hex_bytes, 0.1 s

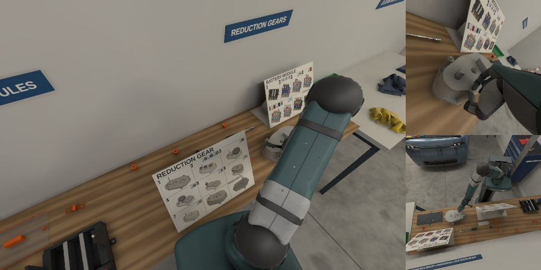R 407 779 535, 1 100 2, 55 -2 83, 4, tips 18 33 106, 19 60 108, 7 44 72. Base. Head -17 50. Camera 853, 0 76 64, 100 0 0

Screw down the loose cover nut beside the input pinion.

800800800800800800FCD7E48158008197F0800800800800800800800800800
